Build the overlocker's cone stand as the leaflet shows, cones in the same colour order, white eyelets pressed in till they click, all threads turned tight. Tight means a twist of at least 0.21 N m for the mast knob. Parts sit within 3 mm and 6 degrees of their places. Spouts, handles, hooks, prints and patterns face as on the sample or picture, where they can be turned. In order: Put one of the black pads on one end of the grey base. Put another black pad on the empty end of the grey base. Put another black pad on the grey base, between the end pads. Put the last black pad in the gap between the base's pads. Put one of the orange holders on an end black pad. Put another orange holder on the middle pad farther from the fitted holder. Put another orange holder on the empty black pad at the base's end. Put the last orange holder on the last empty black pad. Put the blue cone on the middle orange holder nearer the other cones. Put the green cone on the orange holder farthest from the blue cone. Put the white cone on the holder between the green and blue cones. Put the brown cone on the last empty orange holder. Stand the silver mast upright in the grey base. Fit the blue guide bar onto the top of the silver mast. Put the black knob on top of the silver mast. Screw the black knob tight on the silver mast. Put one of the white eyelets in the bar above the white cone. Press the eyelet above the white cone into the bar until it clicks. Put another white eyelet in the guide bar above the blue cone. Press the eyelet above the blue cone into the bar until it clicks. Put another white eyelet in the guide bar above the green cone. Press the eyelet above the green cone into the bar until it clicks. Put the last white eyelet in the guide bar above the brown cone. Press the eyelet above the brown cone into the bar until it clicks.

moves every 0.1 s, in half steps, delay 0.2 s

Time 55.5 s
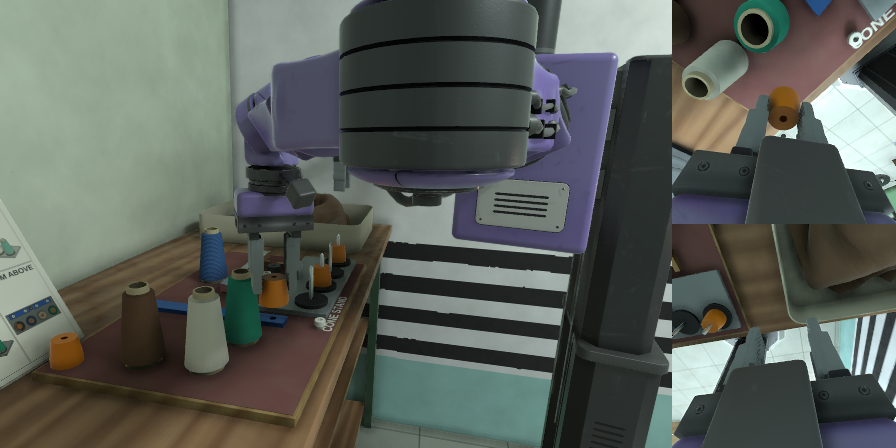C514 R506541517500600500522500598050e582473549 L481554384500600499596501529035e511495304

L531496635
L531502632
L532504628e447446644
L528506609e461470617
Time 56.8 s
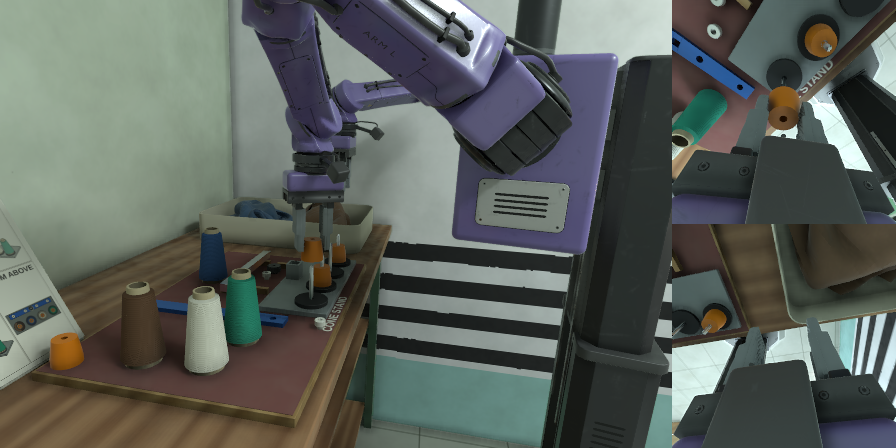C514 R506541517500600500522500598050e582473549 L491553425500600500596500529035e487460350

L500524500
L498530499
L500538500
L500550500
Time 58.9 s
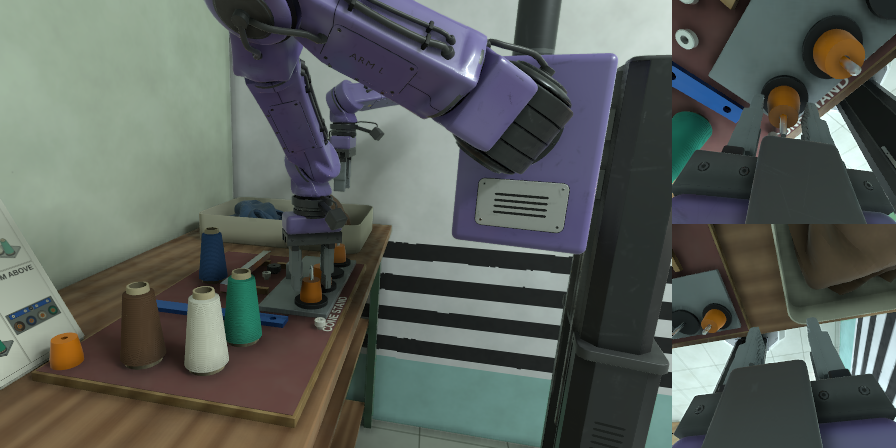C514 R506541517500600500522500598050e582473549 L491571425500600500596500529044e481467357

L466390478e536468435
L441400465e535482427
L416428450e529502425
L397456441e520520431
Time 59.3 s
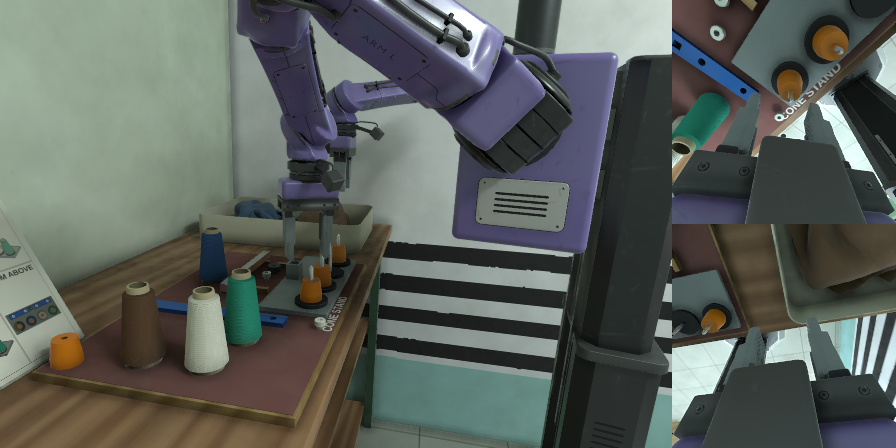C514 R506541517500600500522500598050e582473549 L488554423500600500596500529051e486461350

L388480433e513530440
L382494431e508534451
L381500430e503534461
L379502429e502532470
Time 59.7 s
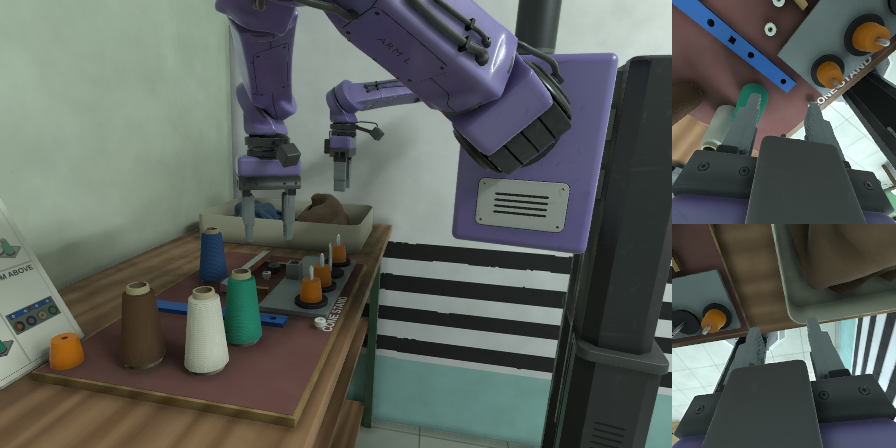C514 R506541517500600500522500598050e582473549 L471546414500600501596500529051e490463337

L379502429e498530479
L381502430e496524488
L381502430e491524496
L382502428
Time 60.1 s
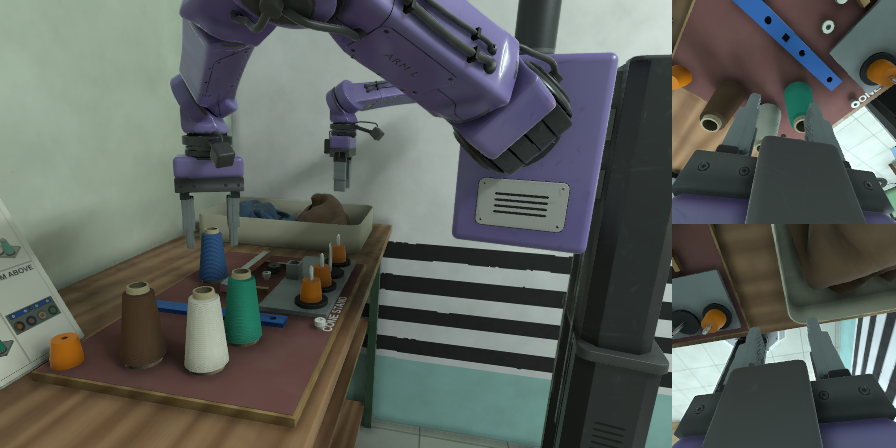C514 R506541517500600500522500598050e582473549 L451546403500600501596499529051e490469331

L382502428
L382506428
L384518432
L389536436
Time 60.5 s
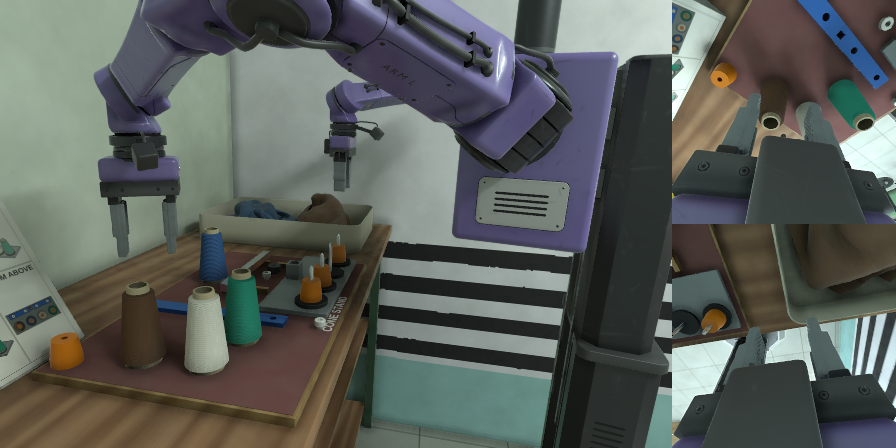C514 R506541517500600500522500598050e582473549 L432546391501600501596499529051e489472331

L409566448e467544536
L432590461e467556533
L460594477e475550524
L479578488
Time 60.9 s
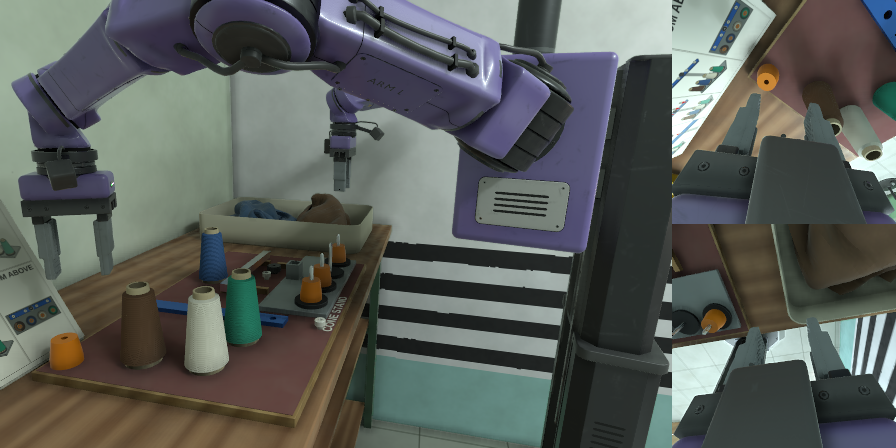C514 R506541517500600500522500598050e582473549 L415553381501600501596499529051e484477337

L492548494
hold
L500506500
hold
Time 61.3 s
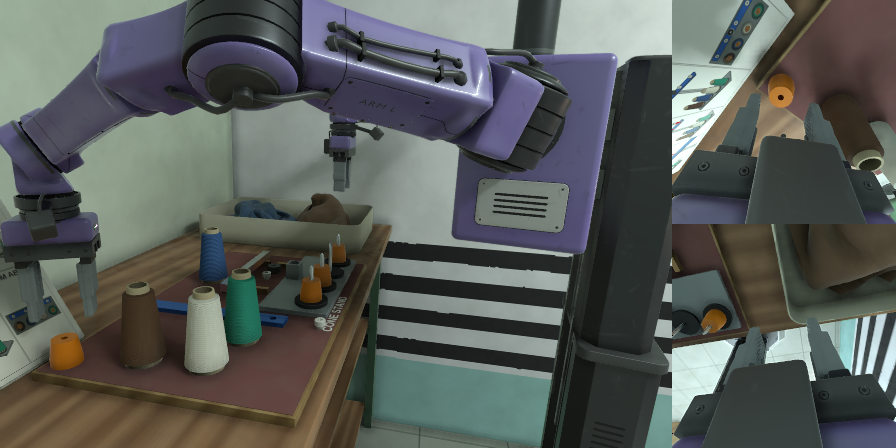C514 R506541517500600500522500598050e582473549 L411564379500600500596500529051e481483340

hold
hold
L498512496
L496526495
L497544493
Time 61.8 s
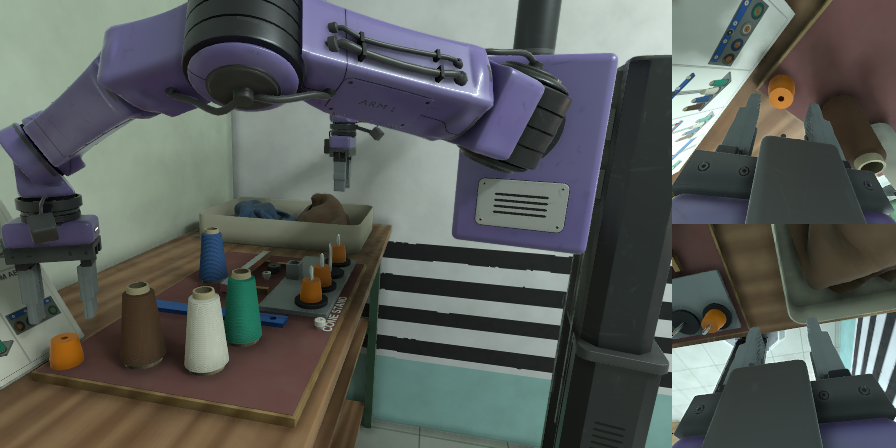C514 R506541517500600500522500598050e582473549 L411565379500600500596500529051e481484340

L498552496
L498550499
L498540499
L500526500
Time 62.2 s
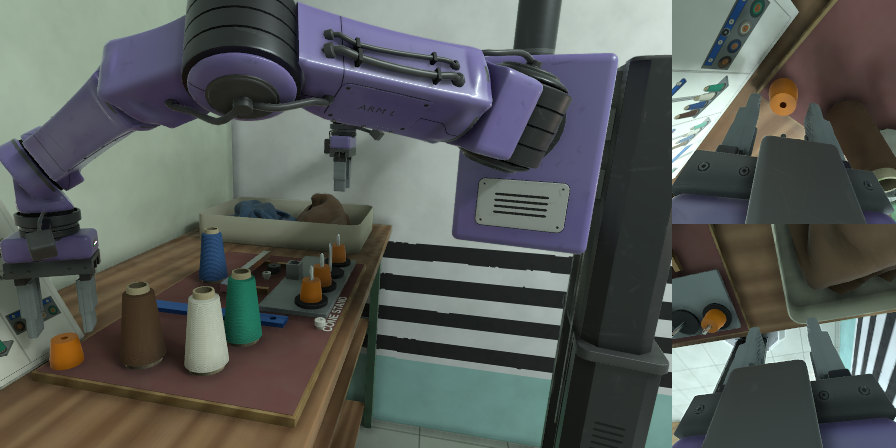C514 R506541517500600500522500598050e582473549 L410571378500600500596500529051e480486341

hold
L500506500
hold
L500500500500500500475
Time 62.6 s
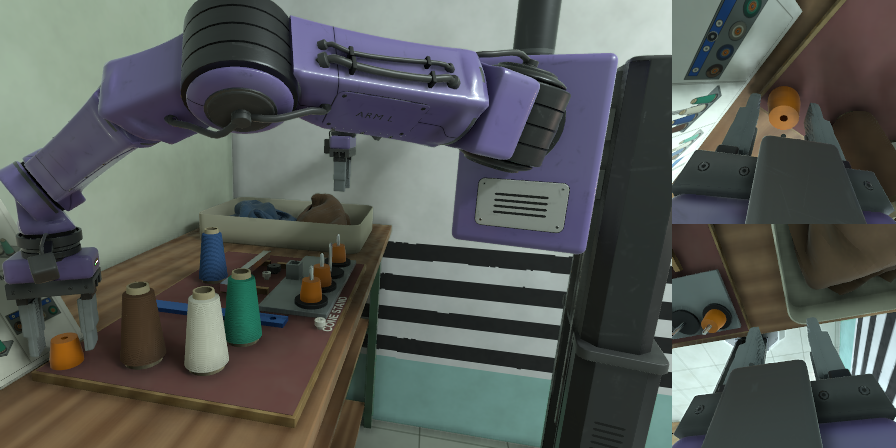C514 R506541517500600500522500598050e582473549 L410576378500600500596500529051e479488343

hold
hold
hold
L502496501
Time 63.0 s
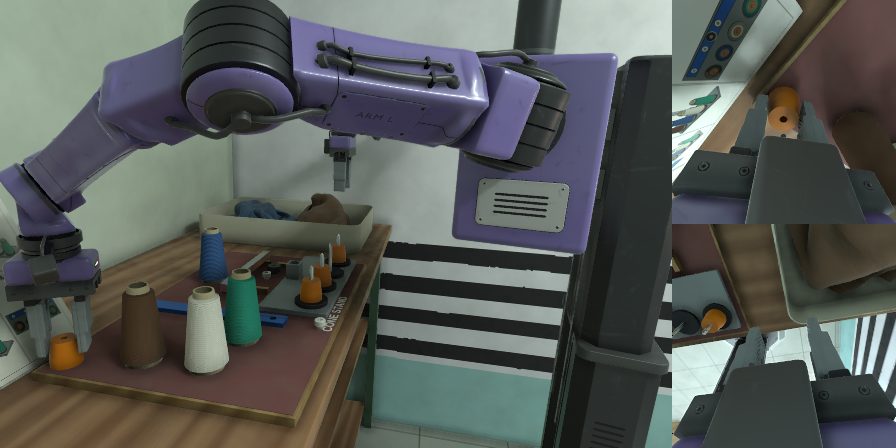C514 R506541517500600500522500598050e582473549 L410576378500600500596500530035e479489343

L503480502
L511460508
L536446533e513470478
L565444561
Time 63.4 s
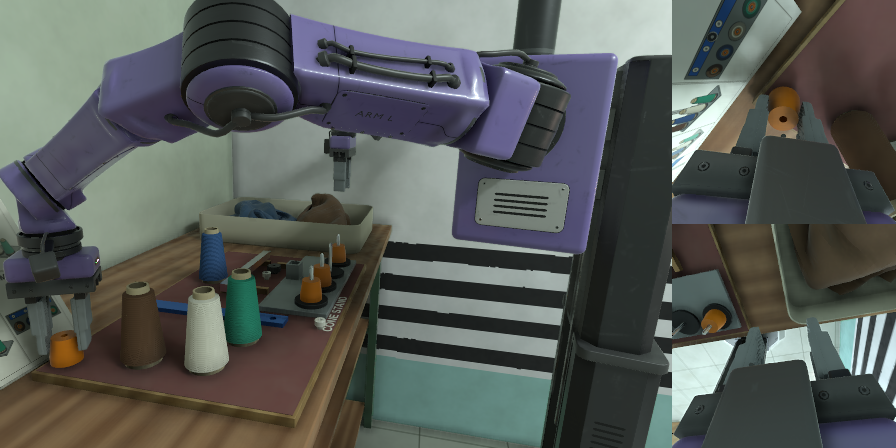C514 R506541517500600500522500598050e582473549 L410576378500600500596500529035e479488342

L588454583
L599464592
L602474598
L602478598e505468511
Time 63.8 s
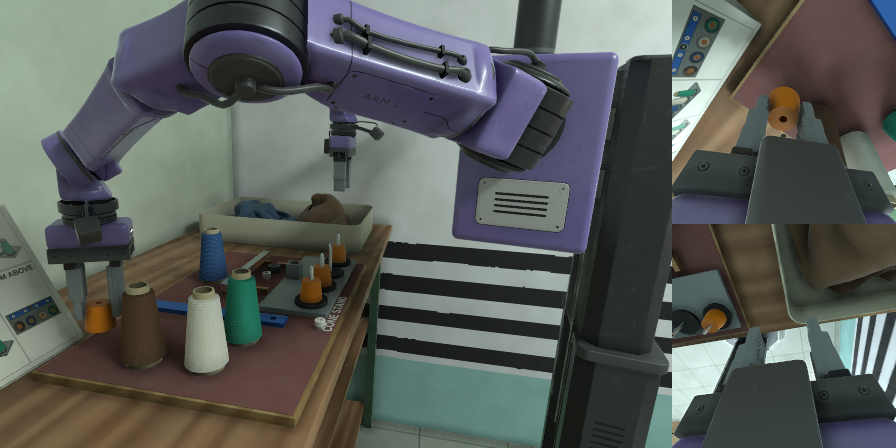C514 R506541517500600500522500598050e582473549 L421566388499600500596501529035e482482339

L602480598
L604480596
L605478597
L605478597e496464547
